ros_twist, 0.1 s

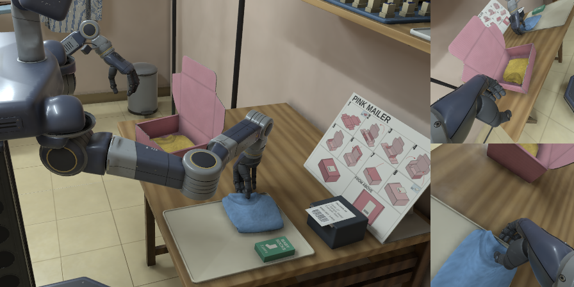R 574 -139 807, -2 -46 -89, 2 89 -46, 32, tips 15 26 124, 21 73 125, 4 73 125, -13 70 122, -27 69 109. L 313 378 959, -1 0 -100, -85 53 0, 35, tips 15 -22 124, 21 -71 125, 4 -72 125, -12 -72 122, -28 -74 109. Base. Camera 47 -1132 1596, 34 81 -49, 93 -36 5

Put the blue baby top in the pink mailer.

right_twist: {linear: {x: 0.003, y: 0.002, z: 0.016}, angular: {x: 0.00, y: 0.00, z: 0.00}}
right_gripper: {position: 0.015}
right_thumb: {thumb_x: 0.000, thumb_y: 0.000, thumb_z: 0.000}
right_index: {index_x: 0.000, index_y: 0.000, index_z: 0.000}
right_middle: {middle_x: 0.000, middle_y: 0.000, middle_z: 0.000}
right_ring: {ring_x: 0.000, ring_y: 0.000, ring_z: 0.000}
right_little: {little_x: 0.000, little_y: 0.000, little_z: 0.000}
left_twist: {linear: {x: 0.000, y: 0.000, z: 0.000}, angular: {x: 0.00, y: 0.00, z: 0.00}}
left_gripper: {position: 0.035}
left_thumb: {thumb_x: 0.000, thumb_y: 0.000, thumb_z: 0.000}
left_index: {index_x: 0.000, index_y: 0.000, index_z: 0.000}
left_middle: {middle_x: 0.000, middle_y: 0.000, middle_z: 0.000}
left_ring: {ring_x: 0.000, ring_y: 0.000, ring_z: 0.000}
left_little: {little_x: 0.000, little_y: 0.000, little_z: 0.000}
cmd_vel: {linear: {x: 0.000, y: 0.000}, angular: {z: 0.00}}
